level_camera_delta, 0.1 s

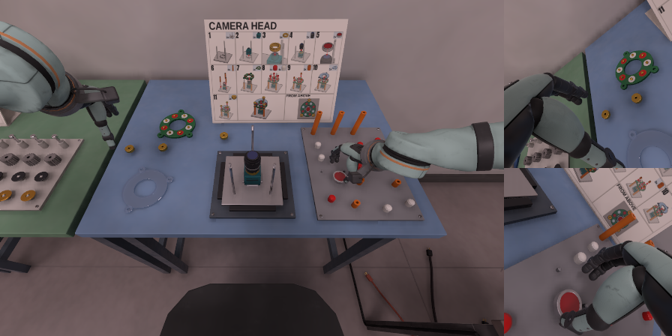R 237 462 322, 1 100 -1, -21 1 98, 53, tips 12 6 104, 20 72 105, 6 72 105. L -286 303 316, 0 100 0, 34 0 -94, 81, tips 13 10 103, 18 -89 104, 3 -90 105. Base. Head 0 48. Camera 509, 0 82 58, 100 0 0

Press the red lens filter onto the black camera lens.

R512508500501494500499t500500500i500500500m500500500 L500500500 E500500
